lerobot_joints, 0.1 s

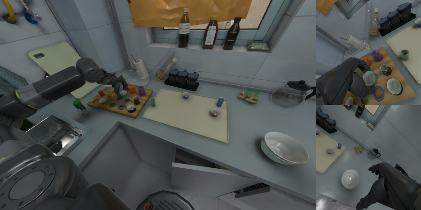R joints 113 63 -67 121 83 -98 56, 443 -255 1054, 0 0 -100, 100 0 0, 96, tips 15 -12 123, 21 106 124, 4 106 125, -13 107 122, -28 104 102. L joints 85 97 -68 116 73 -66 39, 431 487 916, 1 0 -100, -96 -28 -1, 37, tips 15 -21 124, 24 -72 125, 6 -73 125, -10 -43 56, -22 -42 51. Torso joints 188. Base. Head 32 37. Camera 144 46 1273, 58 42 -70, 52 -85 -8
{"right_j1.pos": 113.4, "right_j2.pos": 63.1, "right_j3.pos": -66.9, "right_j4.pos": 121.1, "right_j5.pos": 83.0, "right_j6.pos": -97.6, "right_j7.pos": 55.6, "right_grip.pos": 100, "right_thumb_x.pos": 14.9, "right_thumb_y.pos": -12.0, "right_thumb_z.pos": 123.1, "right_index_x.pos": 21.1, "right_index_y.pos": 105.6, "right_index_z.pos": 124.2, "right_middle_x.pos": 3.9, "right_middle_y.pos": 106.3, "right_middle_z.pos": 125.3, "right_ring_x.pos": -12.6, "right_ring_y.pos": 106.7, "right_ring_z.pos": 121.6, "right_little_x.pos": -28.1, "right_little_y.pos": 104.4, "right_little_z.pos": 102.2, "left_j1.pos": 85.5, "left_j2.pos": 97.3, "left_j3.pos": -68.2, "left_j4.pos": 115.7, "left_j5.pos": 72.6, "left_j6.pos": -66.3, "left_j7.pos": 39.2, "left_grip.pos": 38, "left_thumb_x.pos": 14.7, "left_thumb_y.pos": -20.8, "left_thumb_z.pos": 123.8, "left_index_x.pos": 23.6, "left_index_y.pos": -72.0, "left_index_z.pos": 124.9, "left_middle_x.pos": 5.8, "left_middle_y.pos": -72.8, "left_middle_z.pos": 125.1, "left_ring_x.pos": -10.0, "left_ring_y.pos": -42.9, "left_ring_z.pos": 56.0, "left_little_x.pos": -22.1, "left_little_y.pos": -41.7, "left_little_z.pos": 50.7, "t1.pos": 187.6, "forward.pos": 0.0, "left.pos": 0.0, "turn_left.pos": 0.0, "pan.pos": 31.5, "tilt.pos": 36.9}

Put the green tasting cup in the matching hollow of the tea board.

{"right_j1.pos": 113.5, "right_j2.pos": 63.1, "right_j3.pos": -66.9, "right_j4.pos": 121.1, "right_j5.pos": 83.0, "right_j6.pos": -97.6, "right_j7.pos": 55.6, "right_grip.pos": 100, "right_thumb_x.pos": 14.9, "right_thumb_y.pos": -12.0, "right_thumb_z.pos": 123.1, "right_index_x.pos": 21.1, "right_index_y.pos": 105.6, "right_index_z.pos": 124.3, "right_middle_x.pos": 3.9, "right_middle_y.pos": 106.3, "right_middle_z.pos": 125.3, "right_ring_x.pos": -12.6, "right_ring_y.pos": 106.7, "right_ring_z.pos": 121.6, "right_little_x.pos": -28.1, "right_little_y.pos": 104.3, "right_little_z.pos": 102.2, "left_j1.pos": 88.1, "left_j2.pos": 103.1, "left_j3.pos": -73.0, "left_j4.pos": 113.4, "left_j5.pos": 73.4, "left_j6.pos": -63.5, "left_j7.pos": 36.5, "left_grip.pos": 23, "left_thumb_x.pos": 15.9, "left_thumb_y.pos": -31.6, "left_thumb_z.pos": 122.0, "left_index_x.pos": 23.6, "left_index_y.pos": -67.4, "left_index_z.pos": 124.1, "left_middle_x.pos": 6.5, "left_middle_y.pos": -66.9, "left_middle_z.pos": 123.0, "left_ring_x.pos": -10.2, "left_ring_y.pos": -42.7, "left_ring_z.pos": 55.9, "left_little_x.pos": -21.6, "left_little_y.pos": -41.7, "left_little_z.pos": 51.0, "t1.pos": 187.2, "forward.pos": 0.1, "left.pos": 0.2, "turn_left.pos": 0.0, "pan.pos": 31.5, "tilt.pos": 36.9}
